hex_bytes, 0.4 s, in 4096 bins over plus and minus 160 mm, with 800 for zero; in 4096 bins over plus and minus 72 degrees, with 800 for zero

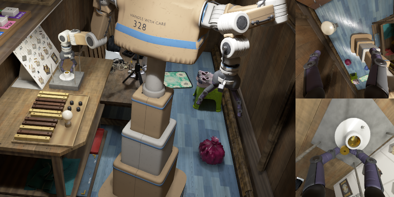R -431 1047 1747, -1 100 0, -85 0 -53, 23, tips 0 -20 145, 0 20 146. L 302 646 893, 0 100 0, -92 0 40, 126, tips 0 75 146, 0 -74 147. Base. Camera 1113, 4 57 82, 100 -7 0

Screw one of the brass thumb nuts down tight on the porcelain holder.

8017F97FE7FF7FF9EFF978008DB7B48006AC768800800800800800800000800800800800800800800800800
